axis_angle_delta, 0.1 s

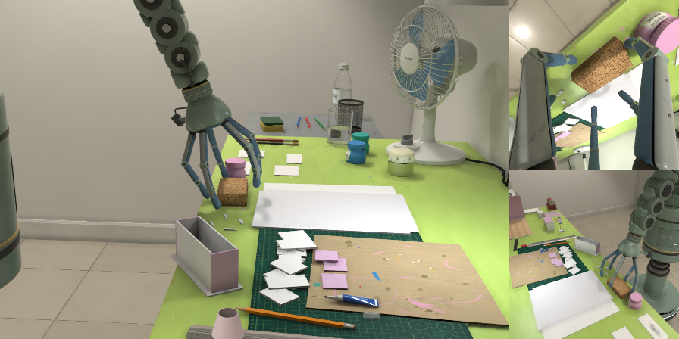R 526 -236 40, 26 -25 -93, 66 -66 36, 109, tips 0 -61 191, 89 -29 192, 36 49 191, -36 49 191, -89 -29 191. Camera -274 -1178 455, 64 71 -29, 74 -67 2

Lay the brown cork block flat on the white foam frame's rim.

position: 0.1 0.1 1.2; rotation: 0.44 -0.23 -0.87 2.9; gripper: 11.0; thumb: 0.0 -0.1 0.0; index: 0.0 0.0 0.0; middle: 0.0 0.0 0.0; ring: 0.0 0.0 0.0; little: 0.0 0.0 0.0
